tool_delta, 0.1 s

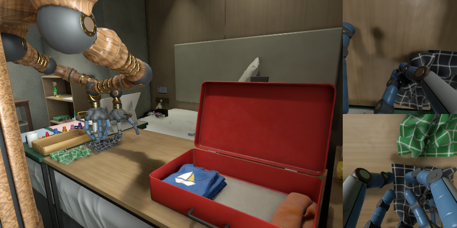R -446 409 1228, 0 100 0, -12 0 99, 35, tips 0 -27 179, 27 0 179, 0 27 179, -27 0 179. L -358 452 1377, 0 100 0, 23 0 -97, 0, tips 0 11 182, 116 0 177, 0 -6 182, -115 0 177. Base. Camera 502, -1 23 97, 100 4 0

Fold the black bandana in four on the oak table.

R500508521499500500501t500500501i500500500r500500500 L509496489500500506500t500476486i500500500m500530482r500500500 B500500500
